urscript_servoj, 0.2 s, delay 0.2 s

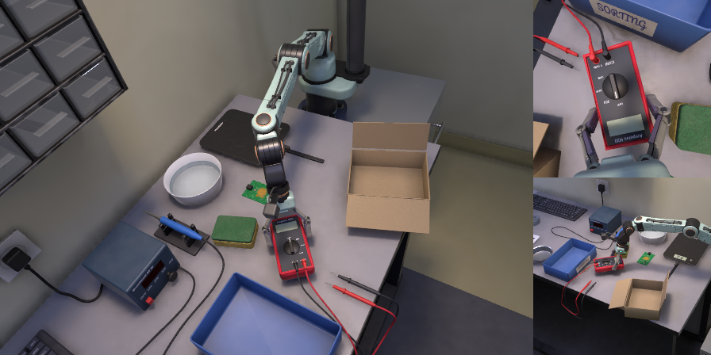R joints -16 60 -5 42 -25 54 -3, 571 207 39, 31 26 -92, 65 -76 0, 71. Camera 909 484 731, -50 -44 -75, -51 84 -16
servoj([-0.2826, 1.0501, -0.0840, 0.7244, -0.4290, 0.9440, -0.0463])
rq_move(57)

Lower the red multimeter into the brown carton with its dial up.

servoj([-0.2522, 0.9233, 0.0085, 0.7403, -0.6024, 1.0858, -0.1504])
rq_move(89)
